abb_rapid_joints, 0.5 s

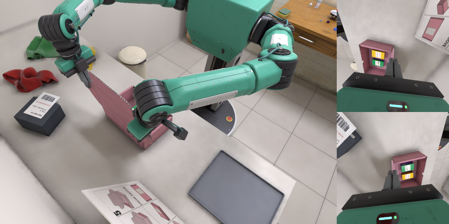R joints 105 22 -98 56 -65 93 -52, 744 -154 183, -8 22 -97, -99 6 9, 2. L joints 107 16 -106 46 -57 93 -63, 762 138 184, -10 -20 -97, 99 -6 -9, 2. Torso joints 529. Base. Camera 1008 375 737, -51 -34 -79, -63 78 6
T_ROB_R: MoveAbsJ [105.2,22.2,-98.0,55.6,-64.5,92.8,-52.1], vmax, fine, tool0;
T_ROB_R: g_MoveTo 2.0;
T_ROB_L: MoveAbsJ [107.5,15.6,-106.3,46.0,-57.2,93.0,-63.5], vmax, fine, tool0;
T_ROB_L: g_MoveTo 1.8;
Set_torso [528.6];
Set_base [0.0,0.0,0.0];

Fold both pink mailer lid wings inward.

T_ROB_R: MoveAbsJ [109.1,26.3,-102.1,67.3,-65.4,85.2,-22.1], vmax, fine, tool0;
T_ROB_R: g_MoveTo 0.0;
T_ROB_L: MoveAbsJ [112.4,20.8,-111.3,60.5,-56.8,83.3,-32.5], vmax, fine, tool0;
T_ROB_L: g_MoveTo 0.0;
